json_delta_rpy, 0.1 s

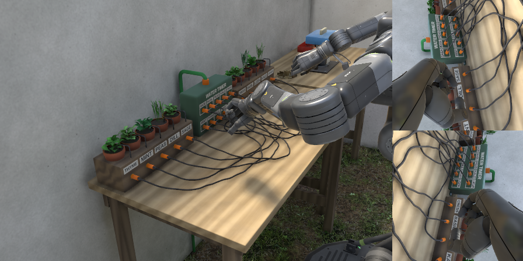R 440 -295 960, 60 -30 -74, 45 89 0, 12, tips 17 28 107, 18 66 108, 6 44 74, -10 40 66, -22 40 59. L 439 293 961, 60 30 -74, -44 90 0, 11, tips 17 -29 106, 17 -66 108, 6 -43 74, -9 -40 65, -22 -40 59. Base. Camera -141 1270 1524, 53 -73 -44, -83 -56 -6

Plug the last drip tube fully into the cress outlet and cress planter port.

{}
